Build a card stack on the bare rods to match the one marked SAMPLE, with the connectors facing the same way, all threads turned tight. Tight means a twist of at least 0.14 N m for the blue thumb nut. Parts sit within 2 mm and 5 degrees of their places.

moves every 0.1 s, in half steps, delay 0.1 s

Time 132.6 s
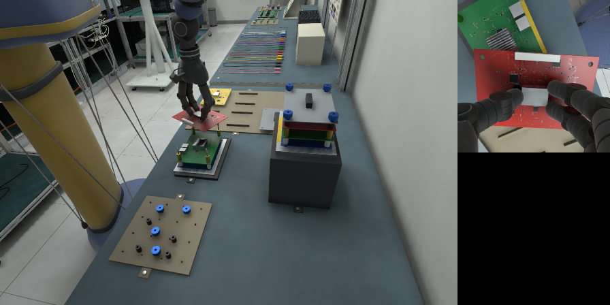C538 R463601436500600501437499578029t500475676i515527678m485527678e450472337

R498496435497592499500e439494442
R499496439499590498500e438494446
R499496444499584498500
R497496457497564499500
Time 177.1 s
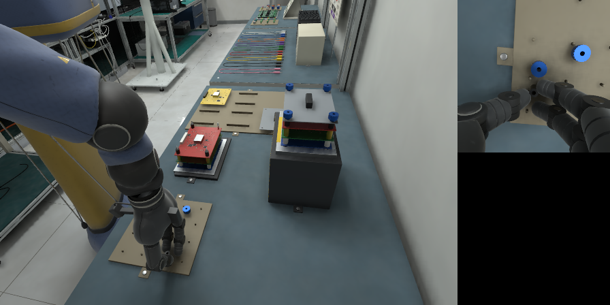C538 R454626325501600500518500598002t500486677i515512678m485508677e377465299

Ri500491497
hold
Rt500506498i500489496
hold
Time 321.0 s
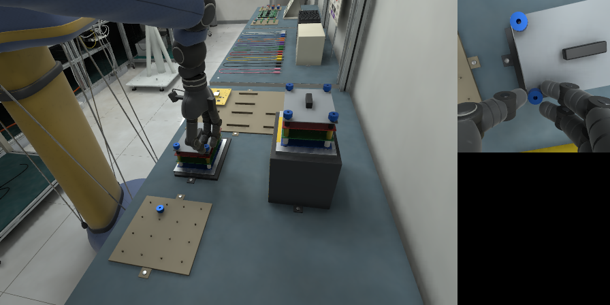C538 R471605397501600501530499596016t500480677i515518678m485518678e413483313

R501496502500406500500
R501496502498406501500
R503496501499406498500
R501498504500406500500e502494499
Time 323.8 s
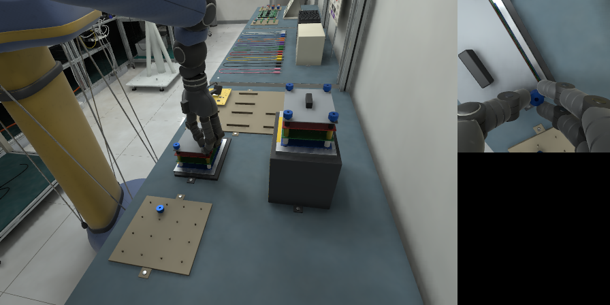C538 R471606398501600500569500427006t500485676i515514678m485515678e418478314

R501498502500572500500t500505498m500495499
R501498502500592500500t500506498i500496499
R501498502500594500500i500496498m500494498e501500502
R501498502500594500500t500507497i500495498m500493498
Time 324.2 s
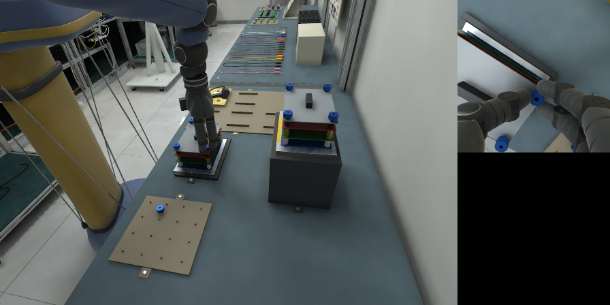C538 R472606398500600500514500401006t500485676i515513678m485514678e418479314

R501498502500596500500
R501498502500596500500
R501498502500594500500
R500498500500594500500
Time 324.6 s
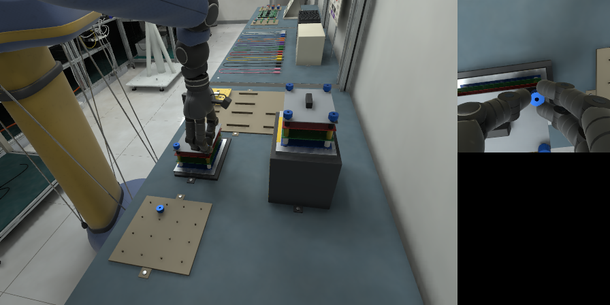C538 R472606398500600501444501417005t500485676i515513678m485514678e417481314

R498496501500594500500e496500499
R498498501498594501500
R498498501500594500500
R498496501500594500500
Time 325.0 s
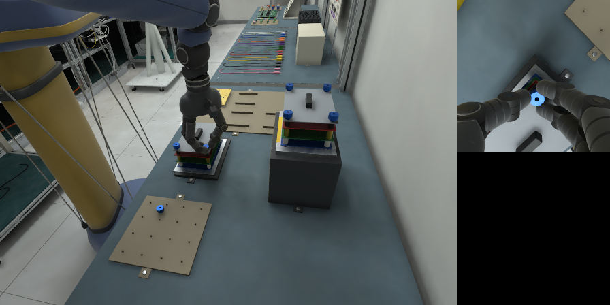C538 R473606398500600501404500474005t500485676i515513678m485514678e416481314

R498496501500594500500e495500497
R498498501500594500500
R498496501499594498500
R496496501500594500500
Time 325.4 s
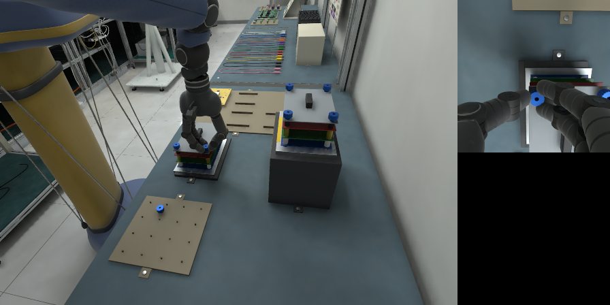C538 R472606397501600501410500544006t500485676i515513678m485514678e415482313

R496498501500594500500
R497498503500596500500e495500497
R497496503500596500500
R497496503500594500500
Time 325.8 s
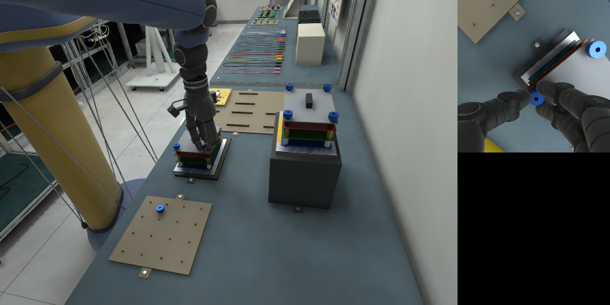C538 R472606397501600501461499592006t500485676i515513678m485514678e414482313

R497496503500594500500
R497496503500596500500
R497496503500596500500e495500497
R497496503500594500500
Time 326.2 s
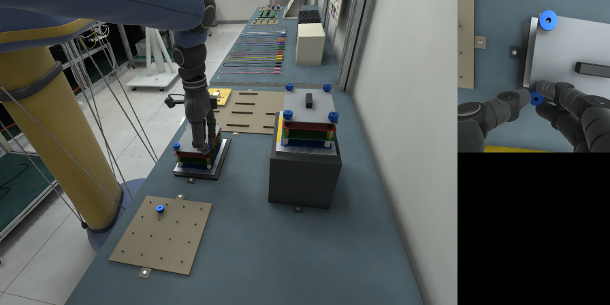C538 R471606397501600501531499595006t500485676i515512678m485514678e413483313

R497496505500594500500
R497496505500596500500
R497496505500594500500e501502502
R497496505500596500500
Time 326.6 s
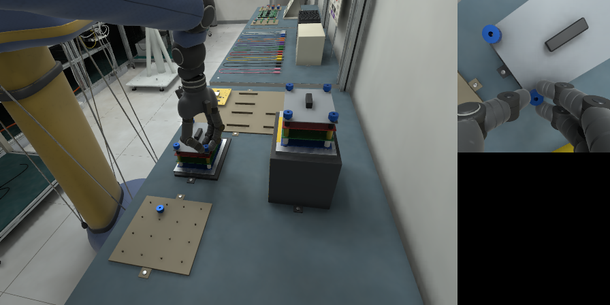C538 R471606397501600500586499552006t500485676i515512677m485513678e413484313

R497496505500596500500t500506498i500498499m500496498
R497496505500596500500t500502499i500499499m500498499
R499496504500594500500t500499500i500501500m500501500e501502502
R499496504500576500500t500498500i500502500m500502500
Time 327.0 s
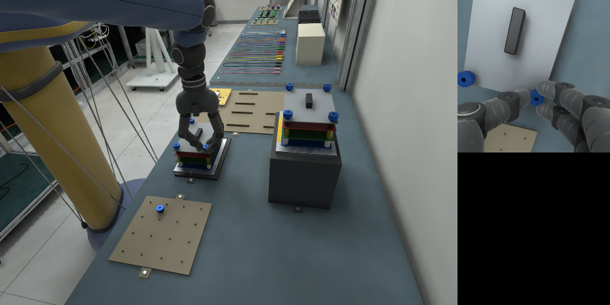C538 R471606398501600500598499482007t500484676i515513677m485515678e413485313

R499496504500540500500t500497500i500503500m500503500
Ri500503500
Rt500498500
Rt500500499
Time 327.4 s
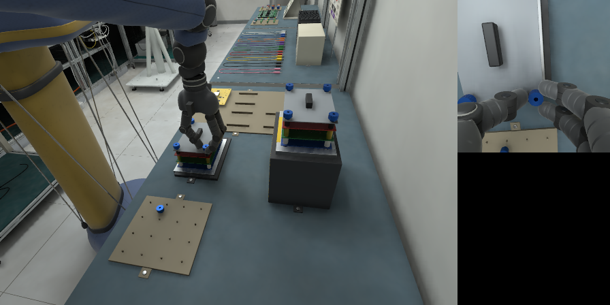C538 R471606398501600500594499465013t500481676i515516678m485517678e414486314

R498498501499482498500t500499500i500502500m500501500
R497496499499444498500
R496496499500416500500
R497494499498406501500e496492495
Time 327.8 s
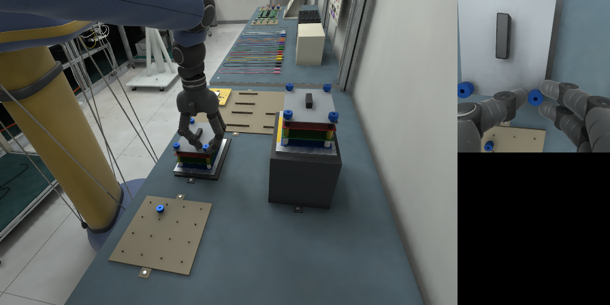C538 R471606398501600500600499501015t500480676i515518678m485518678e413485313

R497494499498404501500
R500496500500406500500
R500498500500406500500e497492497
R499496498500406500500
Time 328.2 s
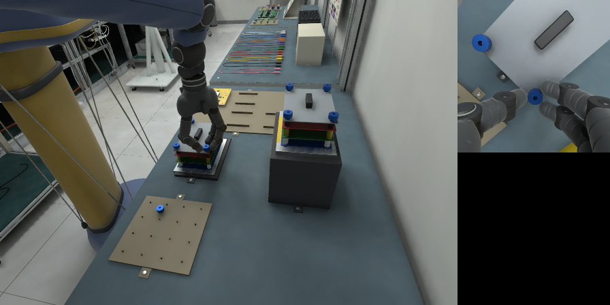C538 R471605397501600500574499567015t500480676i515518678m485518678e413484313

R500496500500406500500
R500498500500406500500
R501498502499406498500
R501496502499404498500e503492501
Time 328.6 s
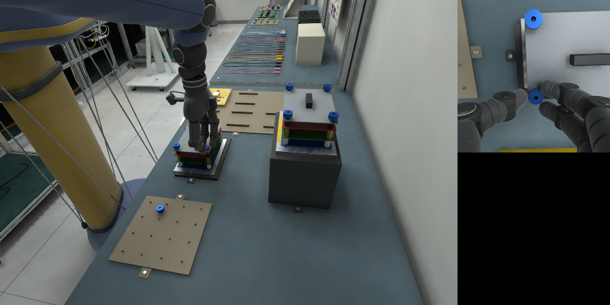C538 R472605397501600501513499599015t500480676i515518678m485518678e413483313

R501496502498404501500
R501496502498406501500
R501498504500406500500
R501496504500406500500
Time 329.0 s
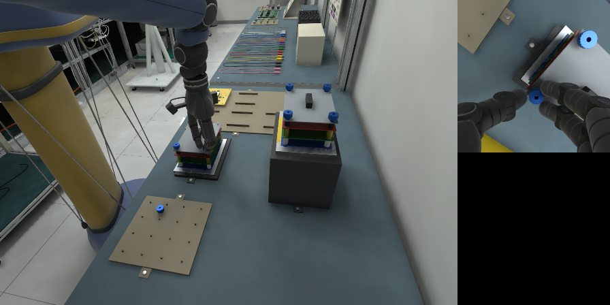C538 R472605397501600501444500583015t500480676i515518678m485518678e414482313

R499496504500406500500e502494499
R499496504500406500500
R499498504500404500500
R498498507500406500500e502496499
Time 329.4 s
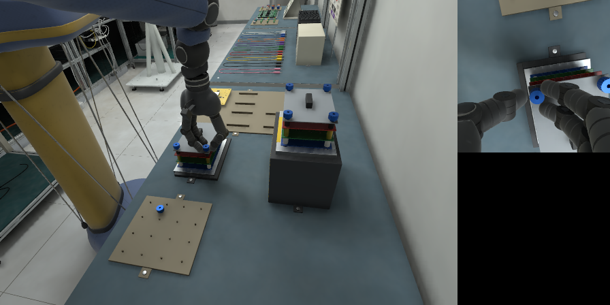C538 R473605397500600501403500525015t500480676i515518678m485518678e415482314

R497496505499406498500
R497496505499404498500
R496498506500406500500e502494499
R496498506500406500500
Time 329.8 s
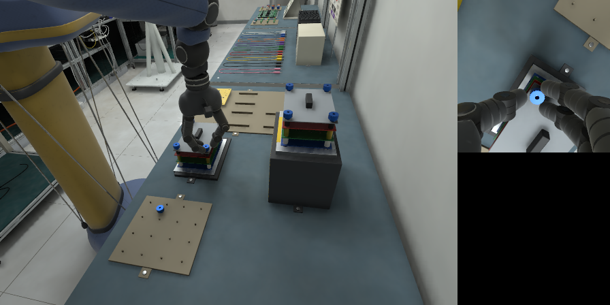C538 R472605398500600500411501455015t500480676i515518678m485518678e417481314

R497496503500406500500
R494496502500406500500
R495496504500406500500
R495498504500404500500e502492499
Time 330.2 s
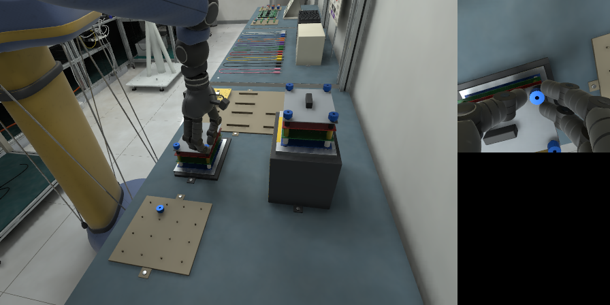C538 R472605399500600500462500407015t500480676i515518678m485518678e417481314

R496498501500406500500
R496498501499406498500
R494498502499406498500t500504501i500496501m500494500
R496498501500406500500
